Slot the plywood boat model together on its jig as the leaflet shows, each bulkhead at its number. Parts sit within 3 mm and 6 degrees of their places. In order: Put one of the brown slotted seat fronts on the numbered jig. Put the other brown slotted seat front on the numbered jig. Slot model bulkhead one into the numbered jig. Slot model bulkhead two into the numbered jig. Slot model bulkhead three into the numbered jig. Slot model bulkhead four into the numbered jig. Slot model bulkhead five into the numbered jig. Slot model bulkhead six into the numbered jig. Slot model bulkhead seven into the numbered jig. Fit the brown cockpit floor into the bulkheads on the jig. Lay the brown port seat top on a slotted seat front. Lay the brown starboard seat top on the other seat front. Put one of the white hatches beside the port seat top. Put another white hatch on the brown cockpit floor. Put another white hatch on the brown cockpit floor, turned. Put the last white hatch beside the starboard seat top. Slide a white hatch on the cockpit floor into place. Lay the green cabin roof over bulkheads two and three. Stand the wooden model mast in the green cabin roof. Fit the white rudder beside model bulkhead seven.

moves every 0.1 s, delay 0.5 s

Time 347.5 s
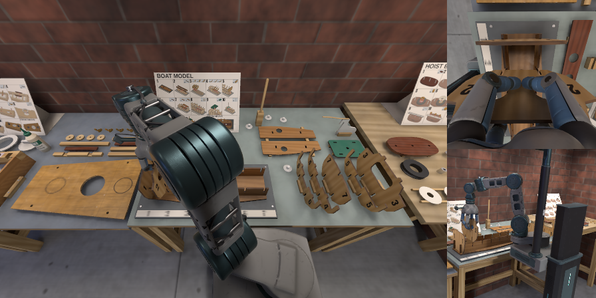C551 R448630337500600500571500571008t500486656i514500657m500513657r487500656e493548284 E500552

R501515500m502479487
R501518500i479499487m502479487
R500518500i479499487m502479487
R500518500i479499487m502479487
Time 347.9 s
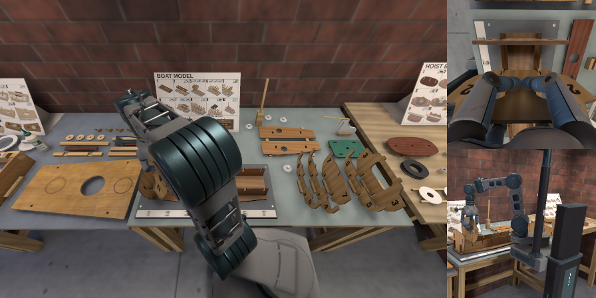C551 R448633337501600501570499572008t500486656i514500657m500513657r487500656e492548284 E500552

R500518500i479499487m502479487r517499491
R500515499i479499487m502479487r517499491
R500511500i479499487m502479487r517499491
R500505500i479499487m502479487
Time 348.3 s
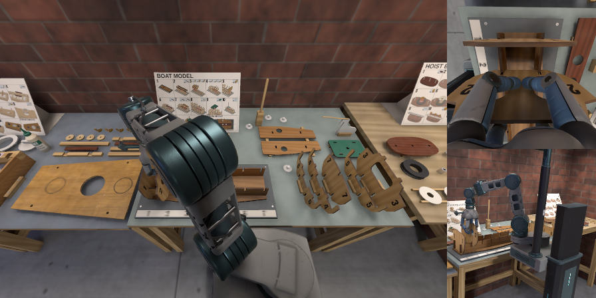C551 R448640337501600501570499572008t500486656i514500657m500513657r487500656e491548286 E500552

Ri479499487m502479487r517499490
Ri479499487m502479487r517499490
Ri479499487m502479487r517499490
Ri479499487m502479487
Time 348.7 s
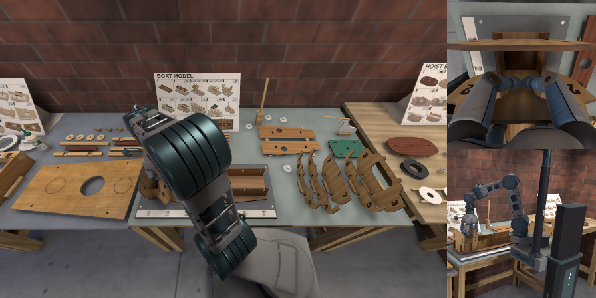C551 R448647337501600501570499572008t500486656i514500657m500513657r487500657e489549288 E500552

R501501500t500505498i489500494m501489494r509500496
Rt500501500i499500500m500501500r500500501
Rt500498500i502500500m500502500r498500500
Rt500496500i504500500m500504500r496500500
Rt500493500i507500499m500508499r493500499
Rt500492501i507500500m500509500r492500500
Rt500495501m500507500
Rt500499500i502500500m500502500r497500500
